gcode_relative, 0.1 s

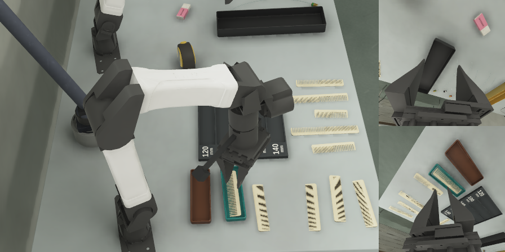R 280 -289 96, 1 -2 -100, -72 70 -2, 25. L 398 293 127, 0 -2 -100, -5 100 -2, 75. Camera 117 -976 1110, 8 64 -76, 98 -19 -6

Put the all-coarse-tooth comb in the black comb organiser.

T1 G91 G1 X1.9 Y6.8 Z-11.1 A0.0 B0.0 C6.9 S24.9
